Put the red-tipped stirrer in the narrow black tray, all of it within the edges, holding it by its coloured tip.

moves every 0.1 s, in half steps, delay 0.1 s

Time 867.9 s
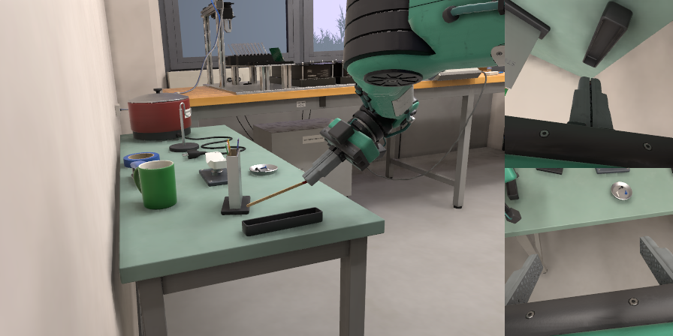C516 R592516494425565504482473595110e708535487 L520564434422560483537524410000e536500360

L502518498
L501504496
hold
hold
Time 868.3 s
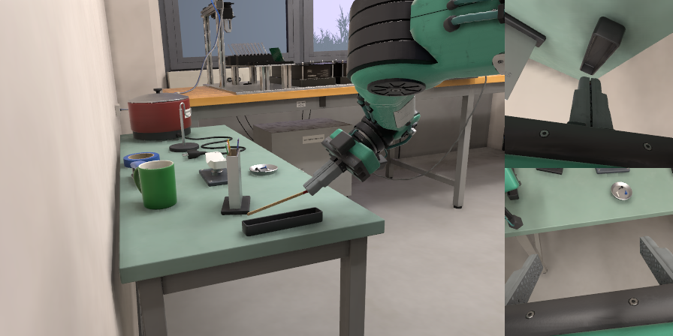C516 R592516493424565504482473595110e708535487 L520567434422560484537524410000e536501360

L500510502500498498500
L499524504
L500528502498500498500
L500524500
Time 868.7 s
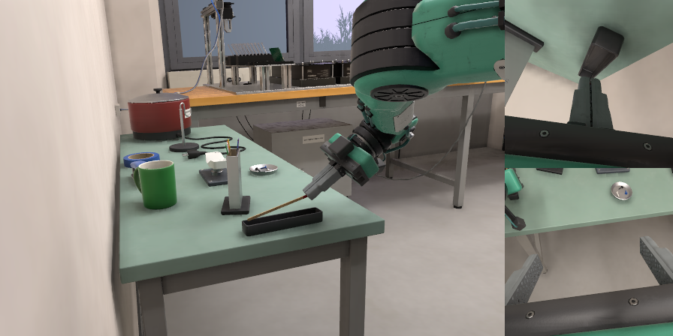C516 R592516494425565504482473595110e708535487 L520572435423561482538523410000e537504361

L500518498
L502514498
L502508498
hold
